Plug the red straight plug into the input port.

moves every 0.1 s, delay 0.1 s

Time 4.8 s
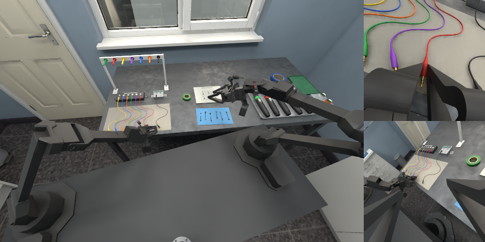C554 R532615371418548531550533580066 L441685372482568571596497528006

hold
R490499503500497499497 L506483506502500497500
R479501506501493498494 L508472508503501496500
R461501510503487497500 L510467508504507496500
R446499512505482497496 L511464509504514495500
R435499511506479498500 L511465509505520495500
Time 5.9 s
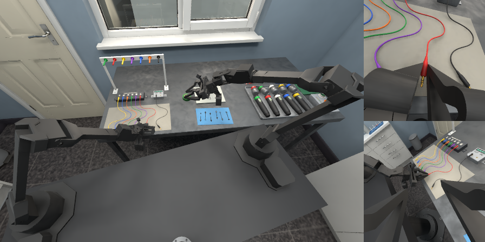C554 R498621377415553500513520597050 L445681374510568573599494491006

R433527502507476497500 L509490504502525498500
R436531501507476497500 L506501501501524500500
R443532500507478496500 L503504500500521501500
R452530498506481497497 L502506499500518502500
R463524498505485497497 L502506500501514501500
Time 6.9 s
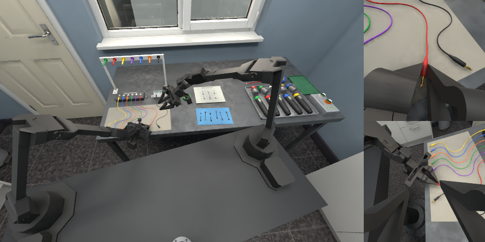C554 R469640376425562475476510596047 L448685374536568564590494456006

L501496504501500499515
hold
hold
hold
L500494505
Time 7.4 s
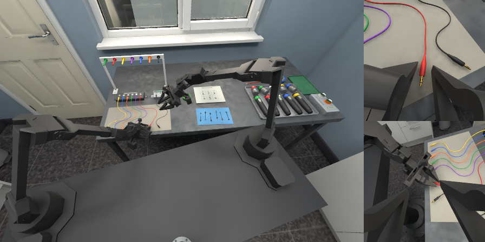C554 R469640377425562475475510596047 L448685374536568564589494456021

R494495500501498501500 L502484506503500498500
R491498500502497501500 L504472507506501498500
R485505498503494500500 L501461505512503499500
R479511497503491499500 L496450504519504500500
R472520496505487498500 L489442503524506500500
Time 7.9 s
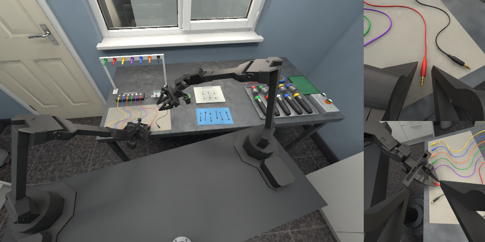C554 R466642376427563472471509595047 L447682374536565567589498454021

R467528496506483497500 L481442503526506501500
R465535496508480497500 L472443505526506502500
R466541495508477496500 L463445509526506502500
R471545495509476495500 L455446511526507502500
R476546496509476495500 L449448513525507502500
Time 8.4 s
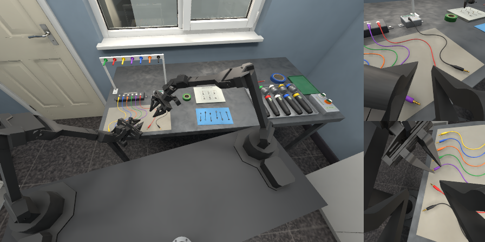C554 R455658375440570461448504586047 L436669374540545580584517448021

R482542497508478496500 L444450514524506502500
R488535498507481497500 L443453515523505502500
R492526499506485498500 L449459513520504501500
R494517500505488499500 L459466511516504501500
R495507500 L474473508512503500500
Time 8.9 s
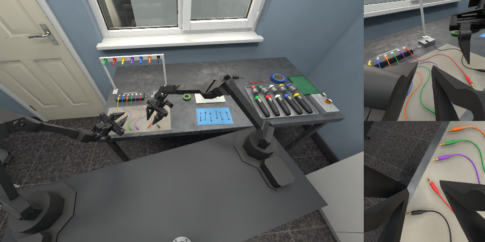C554 R452674374455577454430501571047 L416659378545527585579533448021

L486477505
R495494500501498501500
R495492500
hold
R495493500501499502493
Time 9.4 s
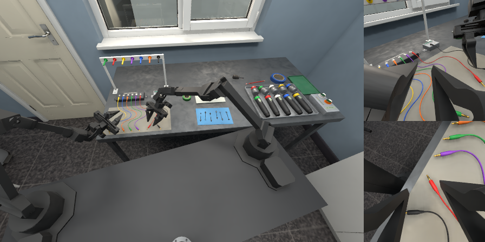C554 R451676374458578454427501569047 L412658379546524585578536448021

R491495501501500502500
R487499503501500503491
R485505503500501504500
R485511504500501505493
R487512503
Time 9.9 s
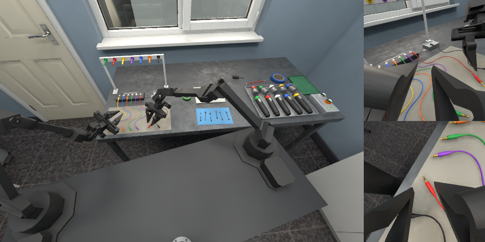C554 R449678375457577454428501569024 L412658379546524585578536448021

R489510503
R492505503501501504500
R493501502
hold
hold
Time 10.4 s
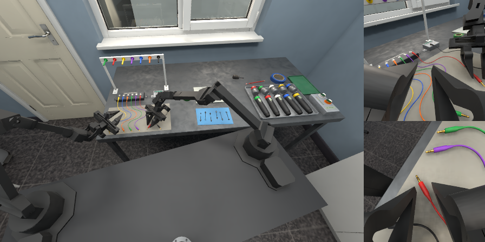C554 R447684375454576454428499569024 L412658379546524585578536448021

hold
hold
R497495500
R497496500500500501500
R498497499
R498497499
hold
R498497499
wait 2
R498497499500500501476
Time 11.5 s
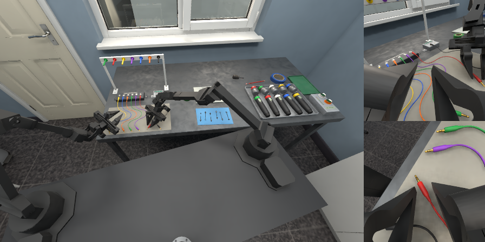C554 R447684375454576454428498570024 L412658379546524585578536448021

hold
hold
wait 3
R495482501502500502500
R493467503503499504500
R492454505508497504500
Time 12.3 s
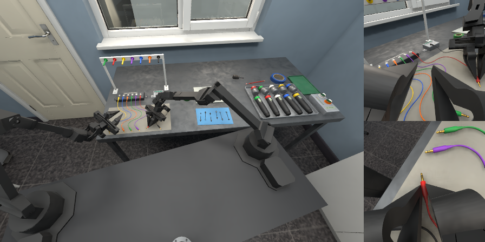C554 R447684375454576454428499570007 L412658379546524585578536448021

R492443506514493503500
R491435510519490503500
R491434514523488503500
R493438519524487503500
R495442524525487503500
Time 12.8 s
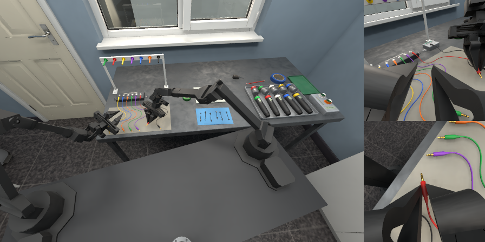C554 R448676377461584462421491561007 L412658379546524585578536448021

R496445528525487503500
R497446532526487503500
R499447536526487503500
R500448540526487502500
R502452543525487502500
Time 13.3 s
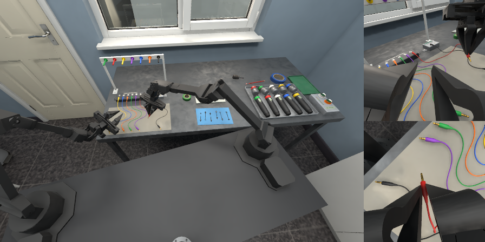C554 R450670387470594482411480542007 L412658379546524585578536448021

R503456546525487502500
R504461549525488501500
R504462550525488501500
R504463549525488501500
R505467547525488500500
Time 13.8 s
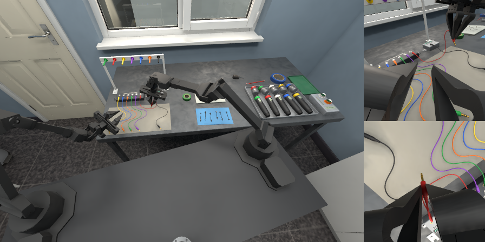C554 R454663405475597508404474515007 L412658379546524585578536448021

R505470547525488500500
R505470547525488501500
R505471547525488501500
R507472546525488501500
R506469544525488501500
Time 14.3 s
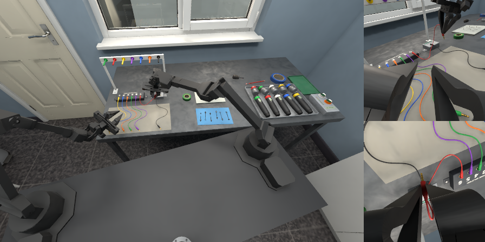C554 R457663421477592531403479491007 L412658379546524585578536448021

R505466542525488501500
R503464538526488501500
R502466535526488502500
R500468529526487502500
R499469524526487502500
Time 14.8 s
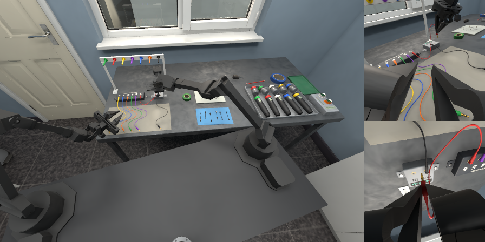C554 R460665434474581553405489470007 L412658379546524585578536448021

R497469518523488502500
R495468512521489502500
R494467508517491502500
R492466504514493503500
R491465502510495504500
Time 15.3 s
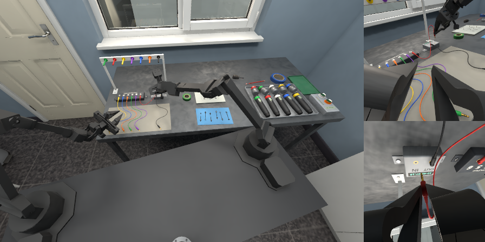C554 R461667438470569565410501457007 L412658379546524585578536448021

hold
hold
hold
R496470503503499505500
R498479503503499504500
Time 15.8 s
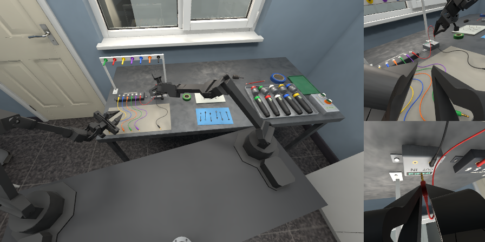C554 R460668438468568566411503455007 L412657379546524585578536448021

R501489504503499503500
R503497506503499503500
R504501508504498504500
R504503507504496505500
R503502506
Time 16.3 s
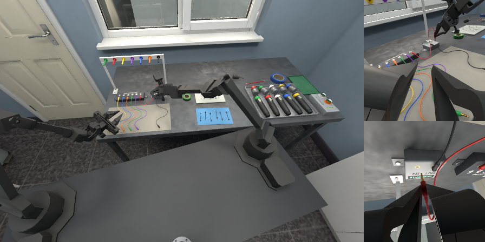C554 R462671439465565567412501453007 L412657379546524585578536448021

R502499504503496503500
R500495503
hold
hold
R499491504
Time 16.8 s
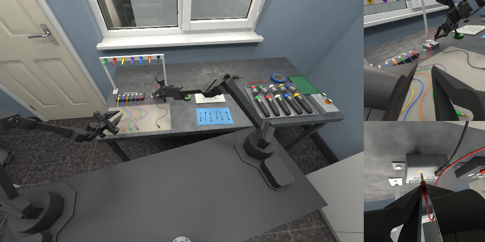C554 R462673439462564567413501451007 L412657379546524585578536448021

R498490505501500502500
R498490506502500503500
R498490507
R498491506
R499493505
hold
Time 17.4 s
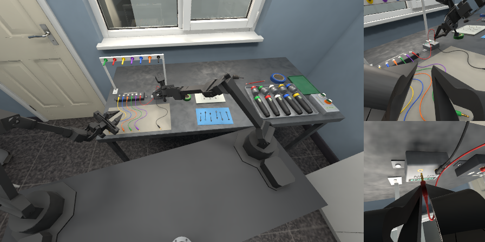C554 R462673440461563568413500451007 L412657379546524585578536448021

hold
hold
R499494503
R499496502501499501500
R499497502
R500498502
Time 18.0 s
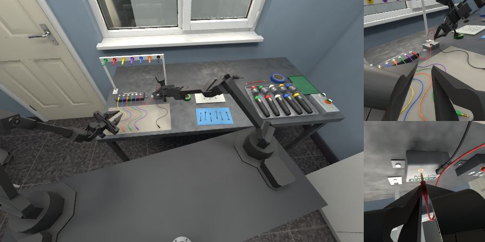C554 R462673440461562568413500450007 L412657379546524585578536448021

R500500502
R501501502500500500500
R501503501
R501504501
R501503501500500500500
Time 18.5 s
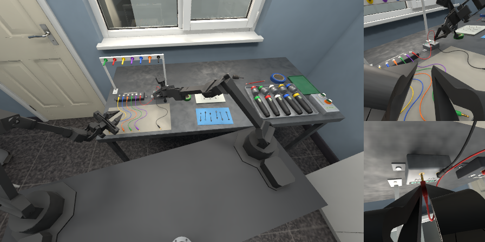C554 R462674440461562568413500450007 L412657379546524585578536448021

hold
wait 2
R502508500499500500500
R503516499498500499500
R504524498497500499500
R505531496496500498500
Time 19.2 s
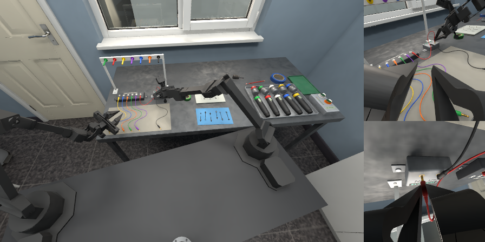C554 R462676440460562567414500449007 L412657379546524585578536448021

R505531496
R506530495
hold
R505525495
R505524495497500497500
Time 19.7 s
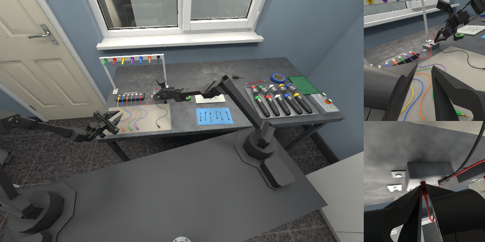C554 R462678440460562567414499449007 L412657379546524585578536448021

R504523495
hold
R503523495497499498500
hold
R503522495
hold
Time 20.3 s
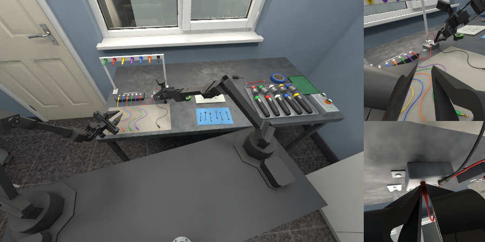C554 R462678441459562567414499449007 L412657379546524585578536448021

hold
R500510497499500499500
R498498500500500501500
R496485503501500502500
R494474506502500503500
R493465507503500504500
R493459509504500505500
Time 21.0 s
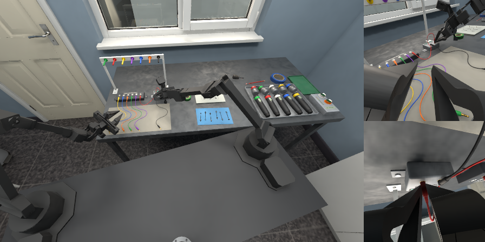C554 R462678440459563566414499448007 L412657379546524586578536448021

R492458509505501506500
R492457509
hold
hold
R492458509505499505513
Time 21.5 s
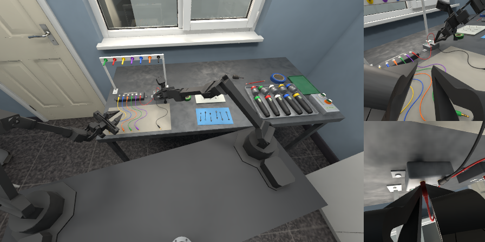C554 R462678440460563566414498449007 L412657379546524586578536448021

hold
hold
hold
R493457505
R495455499504500506500
R500451490
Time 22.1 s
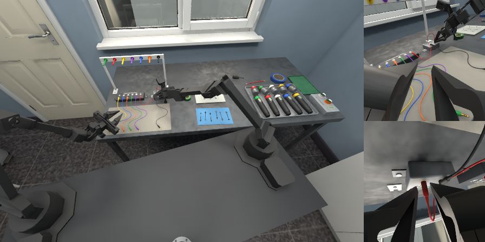C554 R462677441460563567414499449020 L412657379546524586578536448021

R506447480503500505500
R511439470
R516431462
R517429461
R516434464
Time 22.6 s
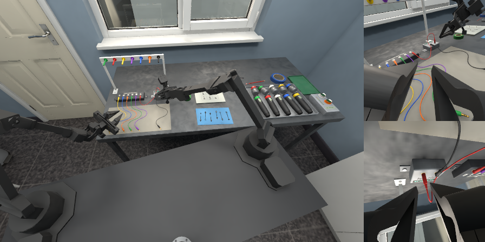C554 R468668431460563566414498450020 L412657379546524586578536448021

R511445473
R506457484
hold
hold
hold
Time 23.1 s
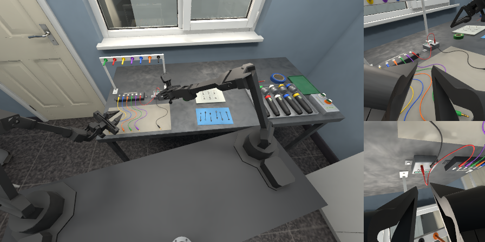C554 R473659422459562567414498449020 L412657379546524586578536448021

hold
hold
hold
hold
hold
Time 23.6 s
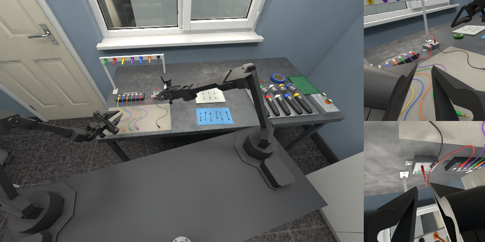C554 R473659422459563567414499449020 L412657379546524586578536448021

hold
hold
